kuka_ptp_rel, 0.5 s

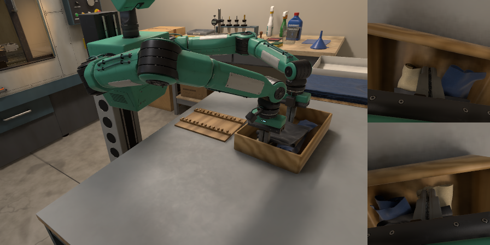R joints 108 18 -123 81 -67 68 154, 667 -99 24, -1 -1 -100, -98 20 0, 3. L joints 93 21 -99 68 95 -83 -54, 725 121 28, 1 0 -100, 98 -19 1, 3. Torso joints 501. Base. Camera 784 -839 514, -45 76 -48, 88 48 -6

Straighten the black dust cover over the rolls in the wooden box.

R: PTP_REL {A1 0.79, A2 0.22, A3 0.34, A4 0.52, A5 0.31, A6 0.62, A7 0.21}
R: GRIP(1.6)
L: PTP_REL {A1 0.49, A2 0.31, A3 0.30, A4 0.59, A5 0.14, A6 -0.54, A7 0.27}
L: GRIP(1.7)
